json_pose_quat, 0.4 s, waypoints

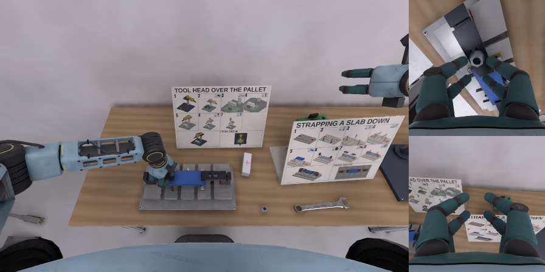R 498 -390 1269, 76 7 -64, 9 -100 0, 24, tips 19 -20 131, 19 20 131, -19 20 131, -19 -20 131. L 371 151 913, -2 1 -100, 90 -44 -3, 29, tips 19 23 130, 19 -22 131, -19 -18 130, -19 18 130. Base. Head 0 57. Camera 123 -1 1588, 54 0 -84, 0 -100 0
{"right": {"position": [0.498, -0.390, 1.269], "rotation": [0.019, -0.906, -0.040, -0.422], "gripper": 0.024, "thumb": [0.019, -0.020, 0.131], "index": [0.019, 0.020, 0.131], "middle": [-0.019, 0.020, 0.131], "ring": [-0.019, -0.020, 0.131]}, "left": {"position": [0.371, 0.151, 0.913], "rotation": [0.011, -0.849, -0.528, 0.006], "gripper": 0.029, "thumb": [0.019, 0.023, 0.130], "index": [0.019, -0.022, 0.131], "middle": [-0.019, -0.018, 0.130], "ring": [-0.019, 0.018, 0.130]}, "base": [0.000, 0.000, 0.000], "head": [-0.001, 0.999]}

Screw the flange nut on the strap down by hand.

{"right": {"rotation": [0.019, -0.905, -0.040, -0.422], "ring": [-0.019, -0.021, 0.131]}, "left": {"position": [0.377, 0.151, 0.914], "rotation": [0.011, -0.759, -0.651, 0.008], "index": [0.019, -0.023, 0.131], "middle": [-0.019, -0.023, 0.131], "ring": [-0.019, 0.022, 0.130]}, "base": [0.000, 0.000, 0.001]}
